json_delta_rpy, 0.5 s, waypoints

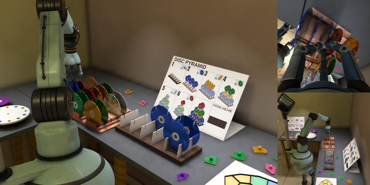R 472 -239 135, -2 1 -100, 24 -97 -1, 12, tips 0 -14 147, 13 7 147, -13 7 147. Base. Camera -989 232 687, 79 -47 -38, -51 -86 1

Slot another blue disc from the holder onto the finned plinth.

{"arm": {"position": {"x": 0.9, "y": -0.5, "z": -19.9}, "rotation": {"roll": -0.1, "pitch": 0.0, "yaw": 0.0}, "grip": 0.01, "thumb": {"thumb_x": 0.0, "thumb_y": 3.6, "thumb_z": 0.1}, "index": {"index_x": -3.0, "index_y": -1.2, "index_z": 0.1}, "middle": {"middle_x": 8.4, "middle_y": -5.5, "middle_z": -0.6}}}
